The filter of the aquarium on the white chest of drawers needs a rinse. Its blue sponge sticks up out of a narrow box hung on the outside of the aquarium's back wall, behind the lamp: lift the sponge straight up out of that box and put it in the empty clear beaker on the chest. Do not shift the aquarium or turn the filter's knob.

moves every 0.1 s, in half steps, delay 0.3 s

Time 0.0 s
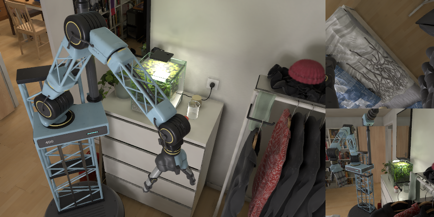C538 R516717410500600500593500538152t500408676i530590678m500590678r470590678e436594474

hold
R498494499
R498482499e500482500
R500464500e500464500
R500452500e500454500
R498446499e497454501
R498450499e497456501
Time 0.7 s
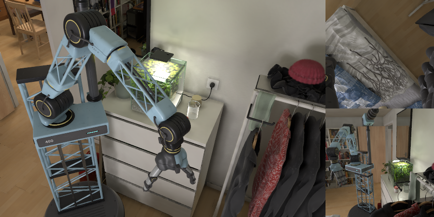C538 R516713410500600500593500538152t500408676i530590678m500590678r470590678e436590474

R500456500e500458500
R500460500e500458500
R500468500e503460499
R497482501e505472498
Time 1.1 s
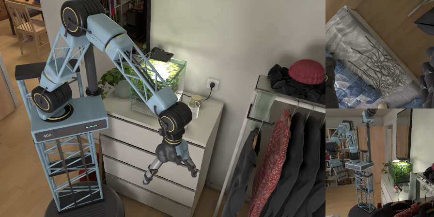C538 R516703410500600500593500538152t500408676i530590678m500590678r470590678e436582474

hold
R500498500
hold
R500492500e500494500
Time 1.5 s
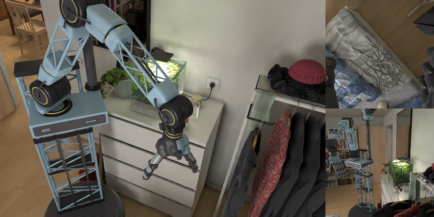C538 R516698410500600500593500538152t500408676i530590678m500590678r470590678e436574474

R500492500e501490498
R500492500e501490498
R498492499e500492500
R498490499e500492500
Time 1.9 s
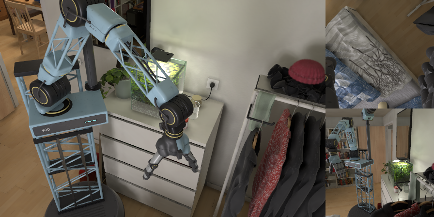C538 R516696410500600500593500538152t500408676i530590678m500590678r470590678e436573474

R500488500e500490500
R500490500e500490500
R500492500e500492500
R498492499e500492500
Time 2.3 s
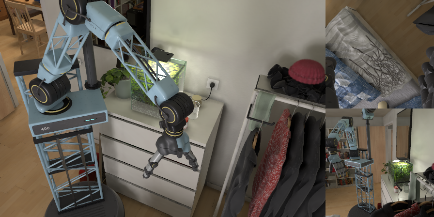C538 R516695410500600500593500538152t500408676i530590678m500590678r470590678e436572474

R498492499e500492500
R500492500
hold
R500496500
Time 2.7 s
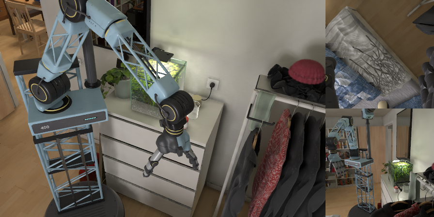C538 R516693410500600500593500538152t500408676i530590678m500590678r470590678e436569474

hold
hold
hold
hold
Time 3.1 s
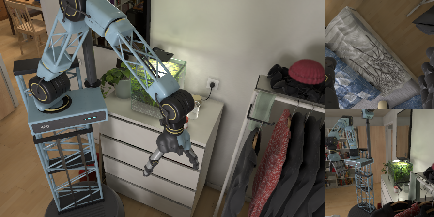C538 R516692410500600500593500538152t500408676i530590678m500590678r470590678e436569474

Re496496494
Re491496487
hold
Re490498484
R499498506t500502500i500498500m500498500r500498500
R496490518t500505500i500495500m500495500r500495500
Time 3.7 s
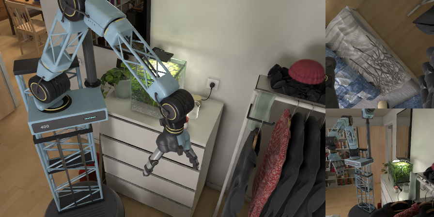C538 R516692410500600500593500538152t500408676i530590678m500590678r470590678e435569472

R495482538500496500500t500508500i500492500m500492500r500492500
R494470564500494500500t500510500i500490500m500490500r500490500
R491466584500492500500t500510499i500490499m500490499r500490499
R488464599500490500500t500509499i500489499m500489499r500489499
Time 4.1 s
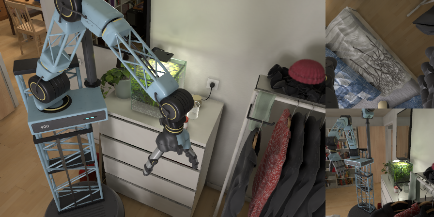C538 R516691412500600500593500538152t500411676i530586679m500586679r470586679e432567473

R486466604500488500500t500507500i500489500m500489500r500489500
R487470607502488501500t500506500i500489500m500489500r500489500
R488474608502490501500t500506500i500489500m500489500r500489500
R488480608502490501500t500507500i500489500m500489500r500489500
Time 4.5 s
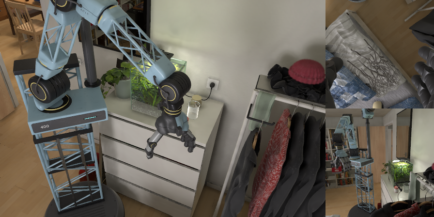C538 R514684431500600499590500544127t500423676i530573678m500573678r470573678e423560483

R488486609502488501500t500508499i500489500m500489500r500489500
R488490609502488501500t500509499i500488500m500488500r500488500
R488494609502490501500t500510500i500488500m500488500r500488500
R487498611502490501500t500510500i500488500m500488500r500488500
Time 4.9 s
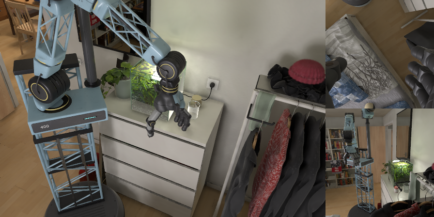C538 R511679454501600499586500551108t500429676i530560678m500560678r470560678e414556491

R487498611502488501500t500510500i500489500m500489500r500489500
R487498611502488501500t500511500i500495500m500495500r500495500
R488500609502490501500t500510500i500496500m500496500r500496500
R488500609502490501500t500510500
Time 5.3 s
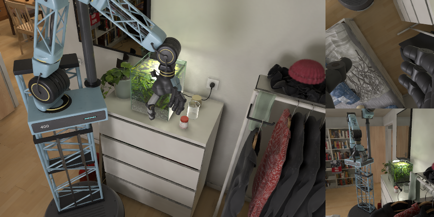C538 R509678475500600499582500557087t500438676i530548678m500548678r470548678e410554496

R487500611502488501500t500510500
R487500611500488500500t500505500i500496500m500496500r500496500
R488500609500488500500t500501500i500499500m500499500r500499500
R488500609502488501500t500502500
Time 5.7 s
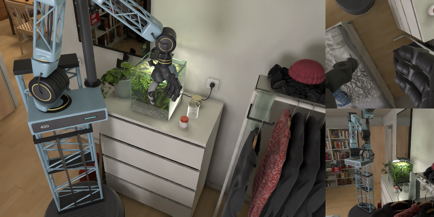C538 R507678502500600499576500565068t500451676i530541678m500541678r470541678e405552502

R488500609502490501500t500504500i500499500m500499500r500499500
R488498609502490501500t500503500i500501500m500501500r500501500
R487498611502488501500
R487500611502488501500
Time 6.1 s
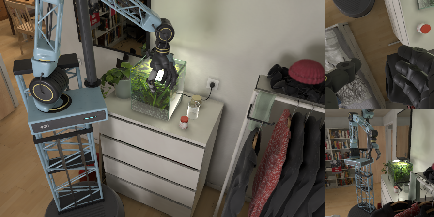C538 R504678526500600499570501571062t500454676i530540678m500540678r470540678e406553506

R487500611503488499500e516506527
R488500609503490499500
R487500611500490500500
R488500609500488500500e538514514
